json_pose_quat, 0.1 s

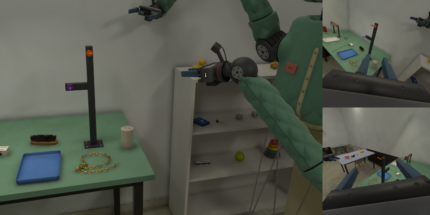R 618 -634 603, 80 60 -7, 60 -78 18, 110. L 688 -29 446, 40 -89 -19, -91 -42 4, 34. Camera 1263 897 707, -43 -84 -34, -90 44 3
{"right": {"position": [0.618, -0.634, 0.603], "rotation": [0.155, -0.670, -0.295, -0.664], "gripper": 0.110}, "left": {"position": [0.688, -0.029, 0.446], "rotation": [0.355, 0.657, -0.407, 0.526], "gripper": 0.034}}

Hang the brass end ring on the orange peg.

{"right": {"rotation": [0.155, -0.669, -0.296, -0.664]}, "left": {"position": [0.721, -0.056, 0.412], "rotation": [0.344, 0.668, -0.405, 0.521]}}
